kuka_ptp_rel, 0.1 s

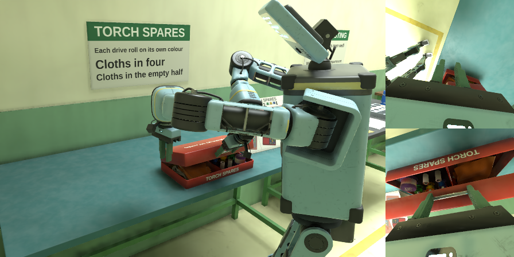R joints 115 2 -130 130 -115 88 -16, 330 -111 134, 55 -35 -76, 54 84 0, 80. L joints 106 32 -105 92 -82 80 124, 484 169 194, 0 1 -100, 92 -40 0, 24. Torso joints 520. Base. Camera 22 1104 665, 34 -88 -32, -93 -37 4

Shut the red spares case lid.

R: PTP_REL {A1 -0.56, A2 -0.68, A3 -0.34, A4 -0.52, A5 0.00, A6 0.34, A7 0.21}
R: GRIP(73.9)
